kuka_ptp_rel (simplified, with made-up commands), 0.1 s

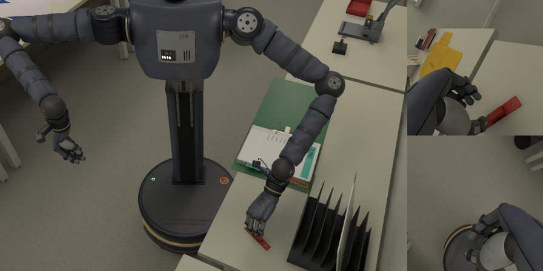R joints 91 86 -118 127 -107 68 -33, 353 -331 961, 13 60 -79, -17 -77 -62, 13, tips 15 33 124, 21 61 126, 4 61 126, -13 62 122, -27 63 109. L joints 46 59 -85 92 53 -17 -4, 514 282 823, 19 10 -98, -66 75 -5, 28, tips 15 -25 124, 21 -68 125, 4 -68 125, -13 -68 122, -27 -70 110. Torso joints 806. Base. Camera 1191 121 1990, -68 -2 -73, -3 100 0

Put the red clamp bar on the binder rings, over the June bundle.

R: GRIP(12.6)
L: PTP_REL {A1 -0.54, A2 -0.76, A3 -0.19, A4 -1.30, A5 -0.11, A6 0.85, A7 -0.24}
L: GRIP(27.7)
